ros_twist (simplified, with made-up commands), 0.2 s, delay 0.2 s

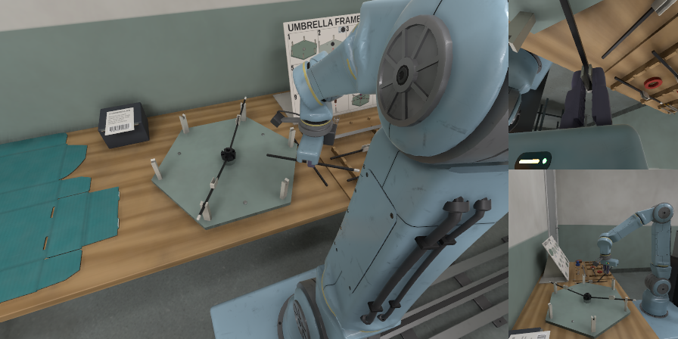R 354 -105 847, -8 -10 -99, 77 -64 0, 9. Base. Camera 14 159 1267, 63 -22 -75, -33 -95 0

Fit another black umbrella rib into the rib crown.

twist: {linear: {x: 0.057, y: 0.200, z: -0.016}, angular: {x: -0.07, y: 0.11, z: -0.66}}
gripper: {position: 0.000}
cmd_vel: {linear: {x: 0.000, y: 0.000}, angular: {z: 0.00}}
